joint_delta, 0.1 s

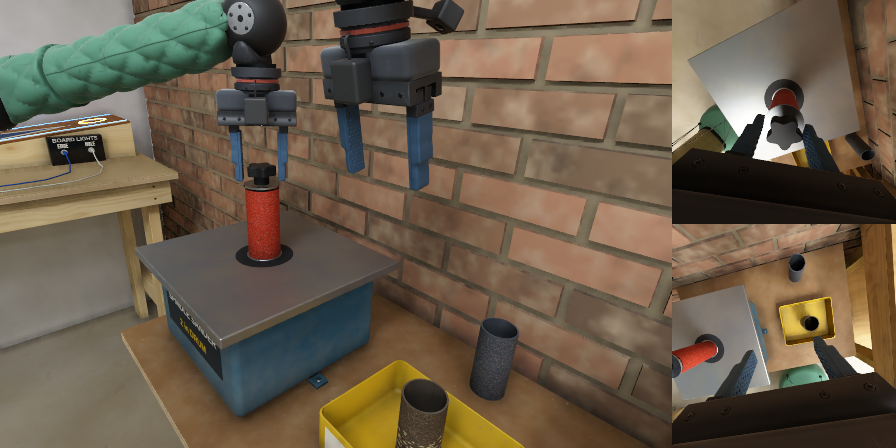R joints 118 36 -100 110 101 -87 79, 722 -68 367, 21 -3 -98, -11 -99 1, 79. L joints 95 44 -79 105 97 -103 110, 750 181 311, 0 0 -100, 74 -67 0, 54. Torso joints 509. Base. Camera 383 -299 460, 70 61 -36, 67 -74 3

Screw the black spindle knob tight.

L504500494499503503639480 B500500500
